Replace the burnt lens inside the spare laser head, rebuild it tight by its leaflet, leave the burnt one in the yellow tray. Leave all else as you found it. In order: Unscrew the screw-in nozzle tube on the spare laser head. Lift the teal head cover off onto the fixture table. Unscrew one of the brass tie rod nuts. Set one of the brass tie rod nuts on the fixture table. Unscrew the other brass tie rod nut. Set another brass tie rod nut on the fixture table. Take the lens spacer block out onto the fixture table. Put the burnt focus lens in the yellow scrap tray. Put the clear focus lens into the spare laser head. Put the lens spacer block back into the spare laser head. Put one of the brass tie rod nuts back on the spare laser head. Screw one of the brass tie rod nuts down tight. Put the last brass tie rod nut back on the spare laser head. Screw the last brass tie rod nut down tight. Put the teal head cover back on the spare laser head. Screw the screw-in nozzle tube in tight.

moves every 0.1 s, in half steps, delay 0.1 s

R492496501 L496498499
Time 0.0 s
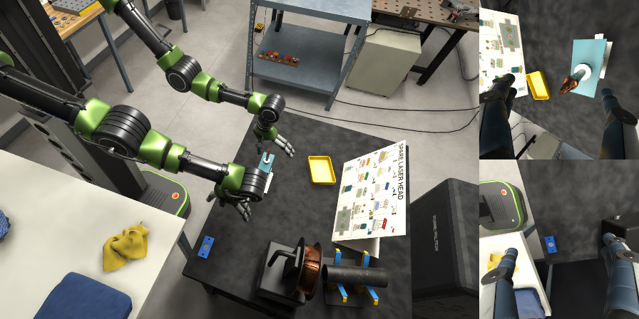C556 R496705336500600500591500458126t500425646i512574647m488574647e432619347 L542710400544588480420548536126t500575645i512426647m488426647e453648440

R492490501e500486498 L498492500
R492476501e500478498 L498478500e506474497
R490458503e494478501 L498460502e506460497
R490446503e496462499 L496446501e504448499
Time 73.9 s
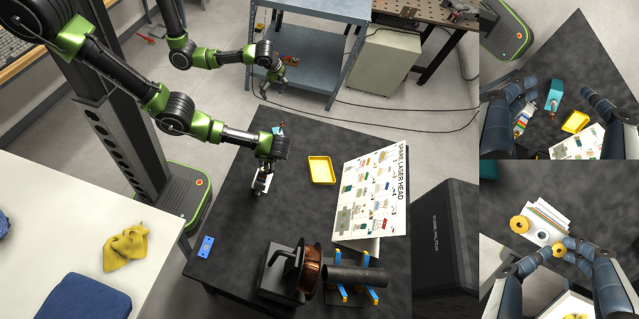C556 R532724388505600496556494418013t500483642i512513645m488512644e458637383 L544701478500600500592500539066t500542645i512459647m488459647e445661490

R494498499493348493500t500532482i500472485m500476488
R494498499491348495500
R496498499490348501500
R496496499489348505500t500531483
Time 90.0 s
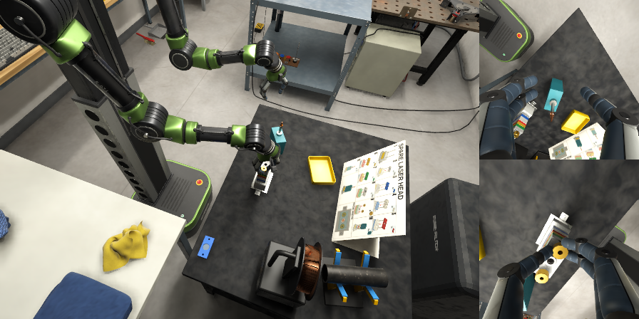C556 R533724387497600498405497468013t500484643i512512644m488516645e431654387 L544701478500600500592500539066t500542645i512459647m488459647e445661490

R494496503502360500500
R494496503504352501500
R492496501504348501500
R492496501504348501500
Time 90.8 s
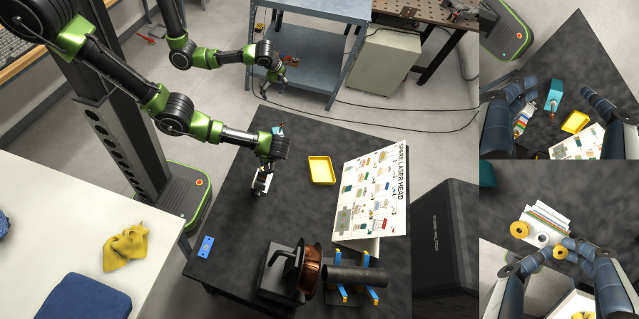C556 R532724388503600496539495408013t500484643i512512644m488516645e455639382 L544701478500600500592500539066t500542645i512459647m488459647e444661490

R493496495493348493500
R495496495491348495500
R497496495490348501500
R499496496489350505500t500528485i500482491m500476489
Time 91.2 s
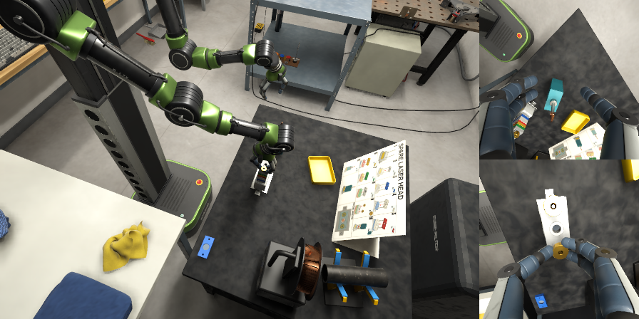C556 R532724388511599499595489472013t500484643i512512644m488516645e462633386 L544701478500600500592500539066t500542645i512459647m488459647e445661490

R501494494489348507500
R503496496491348507500
R503496496493348509500
R505496497493348509500
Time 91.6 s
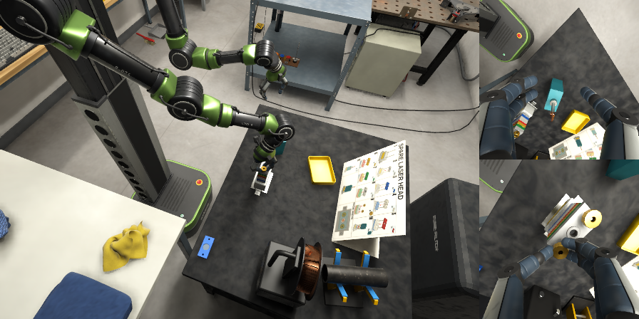C556 R531724388507600503576493565013t500484643i512512644m488516645e460635393 L544701478500600500592500539066t500542645i512459647m488459647e445661489

R504496499495348505500
R504496501496348501500
R504496501498348500500
R502496502498346498500
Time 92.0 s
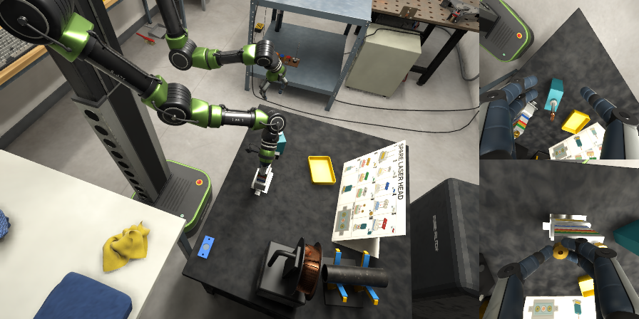C556 R532724387500600505510495599013t500484643i512512644m488516645e450643394 L544701478500600500592500539066t500542645i512459647m488459647e445661489

R502496502498346498500
R499496504499352496500
R499496504499368496500
R499496504501388494500
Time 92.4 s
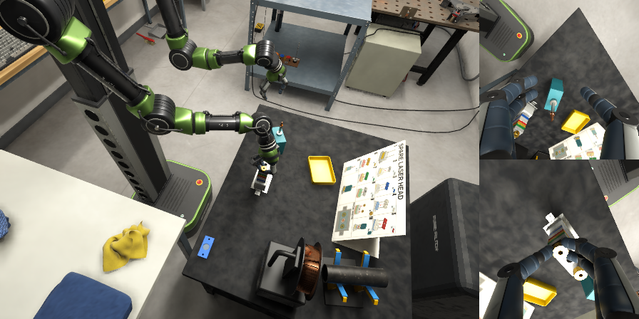C556 R532723387496600502423495563013t500484643i512512644m488516645e434653391 L544701478500600501592500539066t500542645i512459647m488459647e445661489

R499496504501414496500
R499496504501440496500
R497496504500466498500
R497498504t500527486m500476488
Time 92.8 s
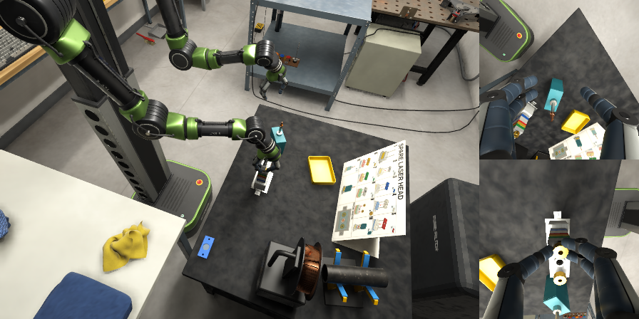C556 R532723387496600500403496523013t500484643i512512644m488516645e431655389 L544701478500600500592500539066t500542645i512459647m488459647e445661490

hold
hold
R497498504
Rt500524488i500484493m500478489
Rt500511495i500493497m500489496
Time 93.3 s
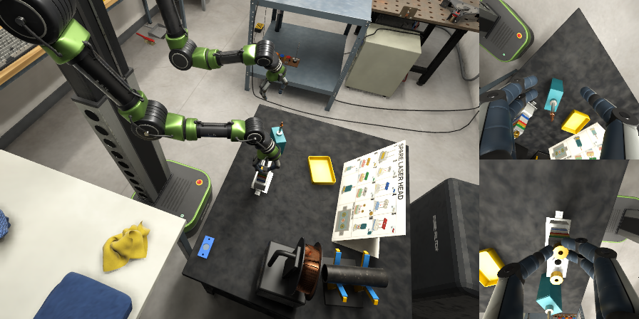C556 R532723387497600500401497516013t500484643i512512644m488516645e431655389 L544701478500600501592500539066t500542645i512459647m488459647e445661490

R497496504t500499500i500501500m500501500
R497494504t500498500i500501500m500502500
R497492504t500498500i500502500m500503500
R498492502500516500500t500499500i500502500
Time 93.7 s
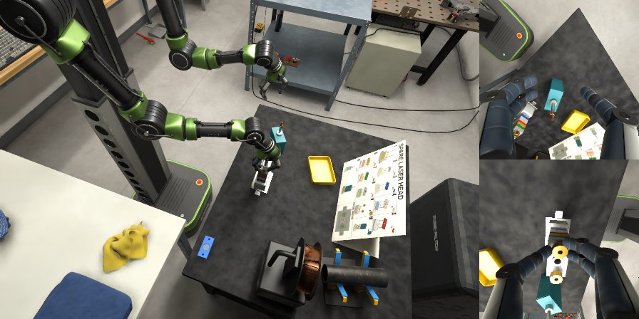C556 R532723387497600500401497516019t500481644i512515645m488518646e431655389 L544701478500600500592500539066t500542645i512459647m488459647e445661490

R498492502500540500500
R498494500500572500500m500501500
R498496500500600500500
R498498500500620500500
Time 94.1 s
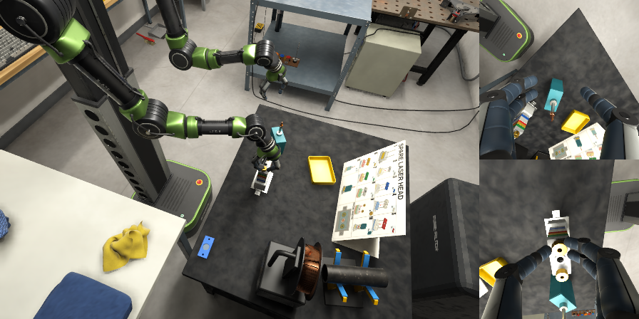C556 R532722388497600502409496541021t500480644i512516645m488520646e431654390 L544701478500600500592500539066t500542645i512459647m488459647e445661490

R498498500498628500500t500500499
R498498500498632500500
R498496498496632499500
R496496497498632500500
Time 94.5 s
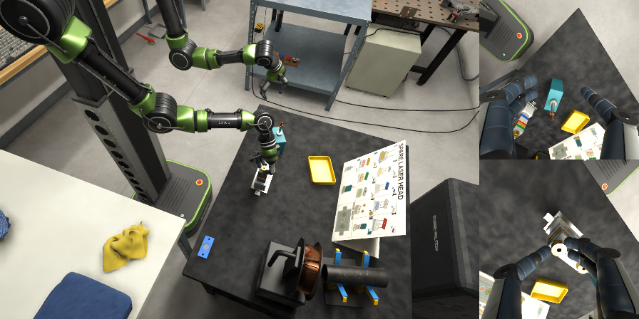C556 R532722388499600504461496592021t500479643i512516645m488520646e439650393 L544701478500600500592500539066t500542645i512459647m488459647e445661489

R496496497498632502500t500501500i500500499
R496498499500632500500
R494498499501630496500
R492500499503620494500
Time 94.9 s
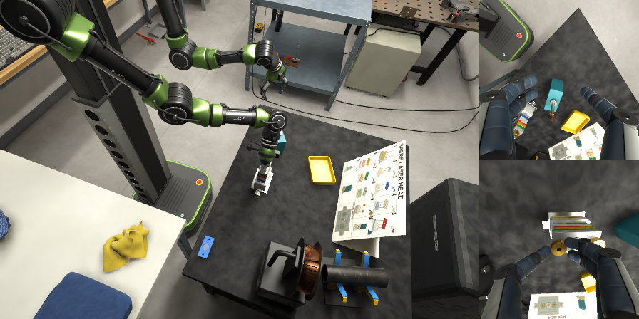C556 R532722388503600503536496593022t500479643i512516644m488520646e453641395 L544701478500600500592500539066t500542645i512459647m488459647e445661489

R492500499503606492500t500502500
R492500499503584494500i500500501
R494500499503564496500
R496500499504540499500
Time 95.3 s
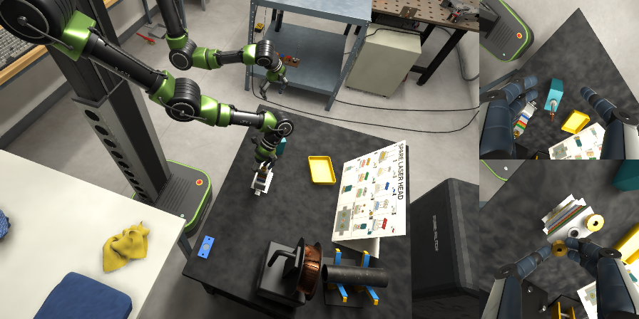C556 R532723388509600501582492557021t500480644i512516644m488520646e460635393 L544701478500600500592500539066t500542645i512459647m488459647e445661490

hold
hold
hold
Rt500497502i500502502m500500501
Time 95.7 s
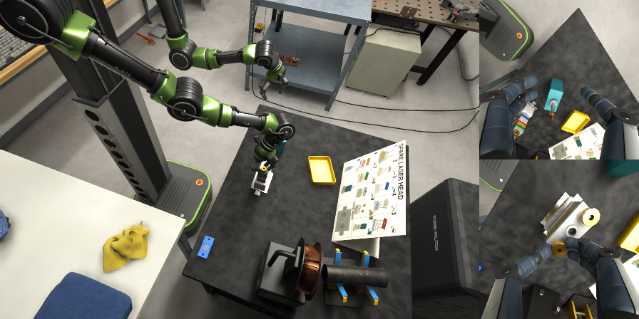C556 R532723388509600501588491546023t500479645i512517646m488520646e462634392 L544701478500600500592500539066t500542645i512459647m488459647e445661490

Rt500496502i500499502m500497501
hold
Rt500501500i500499500m500499500
Rt500521492i500486494m500486494
Rt500505500i500499500m500498500
Rt500502500i500498500m500498500
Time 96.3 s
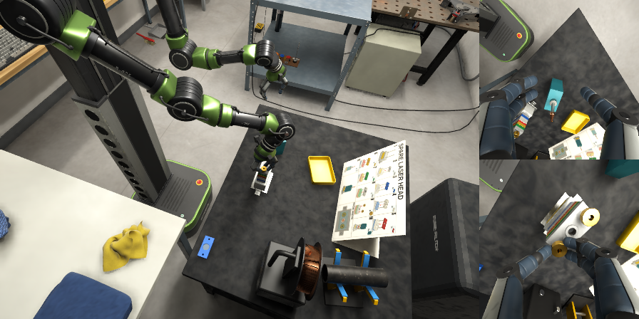C556 R532723388509600501588491546016t500482644i512514646m488515646e462633392 L544701478500600500592500539066t500542645i512459647m488459647e445661490

Rt500517493i500485494m500486495
Rt500531482i500474487m500475488
R496498499498484502500t500529483i500476488m500477489
R498498500497460504500t500526487i500477490m500479491
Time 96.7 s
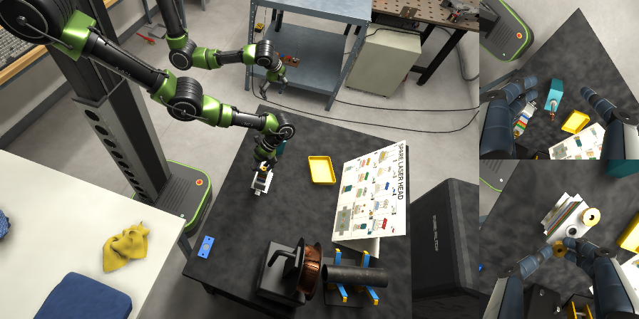C556 R532723387509600501588491546013t500483644i512514646m488514645e462633392 L544701478500600500592500539066t500542645i512459647m488459647e445661490

R498498500497426506500t500524488i500478490m500480491
R498498500497398508500t500523489m500481492
R498498500495380507500i500478490m500482492
R500498500495372507500t500522490i500481491m500482492
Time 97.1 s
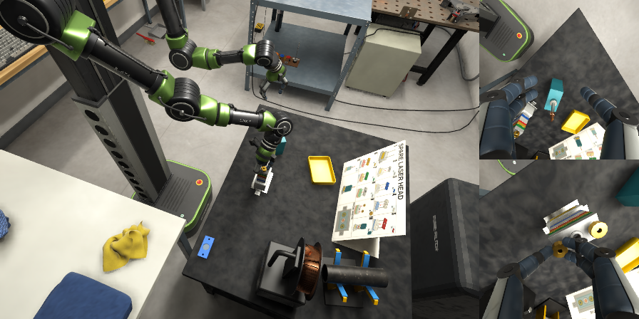C556 R532723387504600503554495584013t500483644i512513646m488513646e457637394 L544701478500600500592500539066t500542645i512459647m488459647e445661490

R498500500497368506500t500521491m500484493
R496500501497366504500m500488495
R490500503498366500500t500519492i500477490m500493497
R488498502498366498500t500518493m500498499
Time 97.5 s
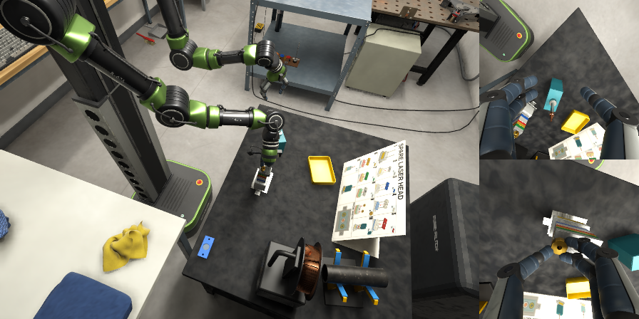C556 R533723387499600504490496599011t500483643i512517647m488506643e449644394 L545701478500600500592500539066t500542645i512459647m488459647e445661490

R486498500498368498500t500516493m500500499
R488500498500368498500t500515494i500478491m500503501
R488500496500378498500t500515494i500479491m500506502
R489500494500392498500t500514495i500478491m500508504
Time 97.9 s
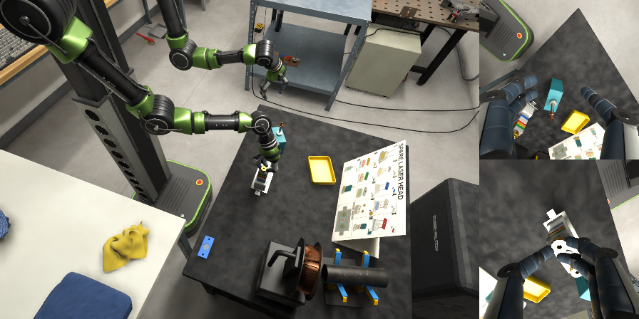C556 R533723389497600502418496557010t500484644i512517647m488505643e434653391 L544701479500600500592500539066t500542645i512459647m488459647e444661490

R491500493498416498500m500505503
R493502493498436498500m500504502
R493502493500460498500t500513494i500480491m500499499
R495502493t500512495i500484493
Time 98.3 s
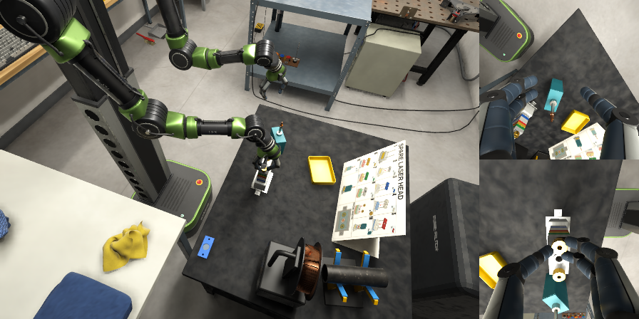C556 R533723389498600500402498522013t500483644i512517647m488510645e431655390 L544701478500600500592500539066t500542645i512459647m488459647e445661490

Rt500511496i500482493m500501500
Rt500513495i500480491m500500501
Rt500515494i500477490m500498499
hold
R495500491500498500500t500510496i500484494m500498499
Rt500502499i500496499m500500501
